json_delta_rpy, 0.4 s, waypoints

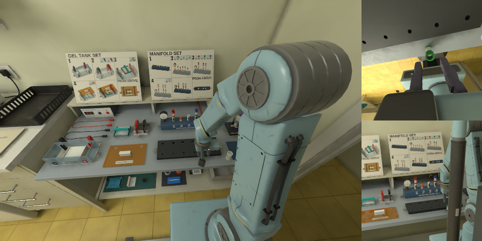R 353 60 80, 0 0 -100, 1 -100 0, 34. Base. Head -4 44. Camera 22 179 636, 72 -5 -70, -7 -100 0

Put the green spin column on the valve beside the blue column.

{"arm": {"position": {"x": -1.2, "y": -8.3, "z": -33.4}, "grip": 0.40}, "base": {"forward": 0.0, "left": 0.1, "turn_left": 0.0}}
